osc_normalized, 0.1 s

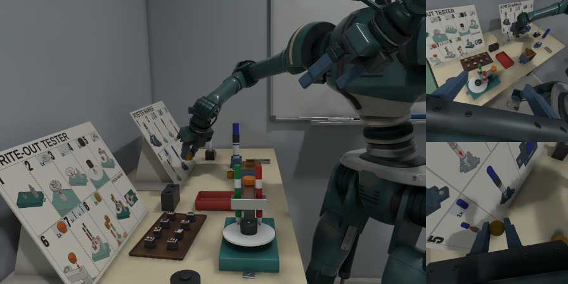R 367 -493 104, 11 -57 -82, -98 -20 1, 27. L 322 133 370, 24 -76 -61, -97 -25 -6, 110. Base. Camera 804 661 402, -41 -89 -20, -90 43 -3

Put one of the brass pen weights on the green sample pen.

[0.096, 0.076, 0.039, 0.008, 0.011, 0.114, 1.00, 0.000, 0.000, 0.000, 0.000, 0.000, 0.000, -1.00, 0.000, 0.000, 0.000]
